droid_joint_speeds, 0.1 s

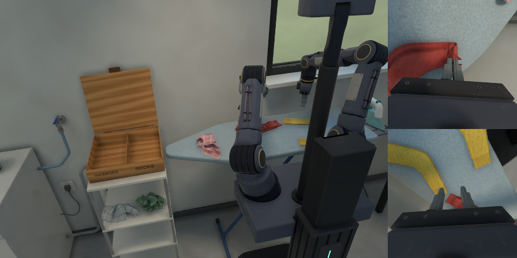R joints 7 21 11 92 -26 70 -39, 470 -260 1052, 0 0 -100, -79 62 0, 36. L joints -37 60 -16 75 -33 56 9, 575 40 931, 24 32 -92, 55 73 40, 2. Torso joints 539. Base. Camera -711 504 1745, 84 -12 -53, -19 -98 -7

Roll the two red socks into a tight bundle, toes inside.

[0.00, 0.00, 0.00, 0.00, 0.00, 0.00, 0.00, 0.67, -0.38, 0.30, -0.25, 0.11, -0.25, -0.08, 0.54, 0.99, 0.001, 0.000, 0.000, 0.00]
